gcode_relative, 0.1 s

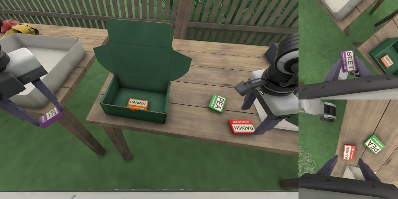R 360 -350 872, 0 -27 -96, 100 -1 0, 84. L 333 285 949, 0 0 -100, 75 -66 0, 54. Base. Head 0 53. Camera 145 0 1260, 61 0 -79, 0 -100 0

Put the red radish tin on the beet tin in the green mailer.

T1 G91 G1 X-0.1 Y-0.1 Z-16.0 A0.1 B0.0 C0.6 S84.0
T2 G91 G1 X9.7 Y-17.7 Z-1.9 A2.5 B-1.0 C2.0 S43.9
